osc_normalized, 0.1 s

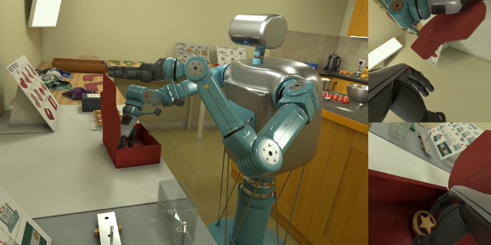R 625 21 24, 1 0 -100, 64 77 1, 29, tips 15 15 125, 15 74 125, 6 44 64. L 680 153 330, 100 6 0, -6 99 14, 45, tips 15 -17 124, 21 -77 125, 4 -77 125. Base. Camera 784 923 458, -36 -88 -31, -93 35 10

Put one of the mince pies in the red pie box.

[0.000, 0.000, 0.000, 0.000, 0.000, 0.000, 0.70, -0.006, -0.018, 0.006, -0.005, 0.023, 0.008, 0.000, 0.000, 0.000, 0.000, 0.000, 0.000, 0.000, 0.000, 0.000, 0.05, 0.000, 0.000, 0.000, 0.000, 0.000, 0.000, 0.000, 0.000, 0.000, 0.000, 0.000, 0.000]
